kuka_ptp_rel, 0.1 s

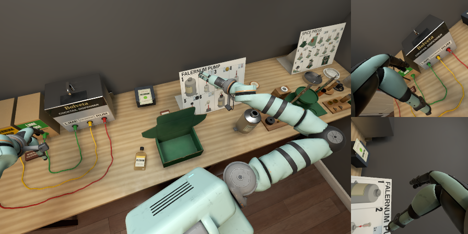R joints 88 121 -79 128 66 -25 18, 470 -404 1215, 67 -30 -68, 67 63 38, 81, tips 13 -10 103, 18 89 104, 3 90 105. L joints 88 88 -48 112 120 -105 80, 466 292 1248, 0 0 -100, -100 0 0, 81, tips 13 10 103, 18 -89 104, 3 -90 105. Torso joints 288. Base. Camera 81 25 1797, 43 -28 -86, -49 -87 5

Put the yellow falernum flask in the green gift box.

R: PTP_REL {A1 -0.98, A2 1.81, A3 0.01, A4 1.00, A5 4.83, A6 -2.64, A7 5.12}
